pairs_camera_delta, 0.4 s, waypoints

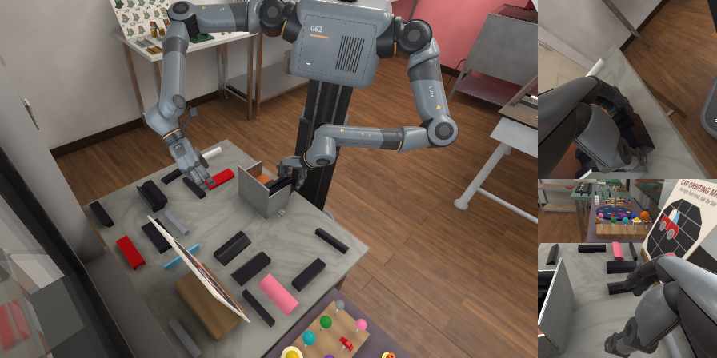R -197 -16 977, 42 55 72, 27 68 -68, 71, tips 17 2 124, 28 90 125, 6 90 124, -13 40 67. L 80 5 1126, -16 77 61, 67 54 -51, 53, tips 17 -11 124, 27 -81 125, 6 -81 125, -14 -43 56. Base. Camera 854, 6 -72 -69

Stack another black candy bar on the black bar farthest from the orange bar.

R: position x=+0 y=+1 z=+0 grip=-1 thumb thumb_x=+0 thumb_y=-1 thumb_z=+0 index index_x=+0 index_y=+0 index_z=+0 middle middle_x=+0 middle_y=+0 middle_z=+0 ring ring_x=+0 ring_y=+0 ring_z=+0 | L: position x=+0 y=+0 z=+1 rotation rx=-0.1 ry=+0.0 rz=+0.1 grip=+13 thumb thumb_x=+0 thumb_y=+9 thumb_z=+0 index index_x=+1 index_y=-8 index_z=+0 middle middle_x=+0 middle_y=-7 middle_z=+0 ring ring_x=+0 ring_y=+2 ring_z=+4
